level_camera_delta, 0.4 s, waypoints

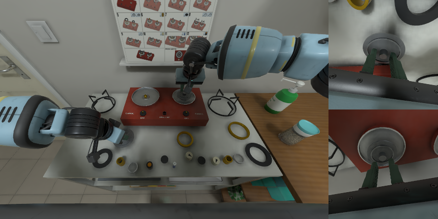R 103 351 428, 1 94 35, -100 0 1, 24. L -183 446 225, 13 94 31, -92 0 39, 30. Base. Head 0 50. Camera 481, 0 76 64, 100 0 0

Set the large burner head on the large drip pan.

R522504487500502500547 L500500500501500499470 B500500500 E500499
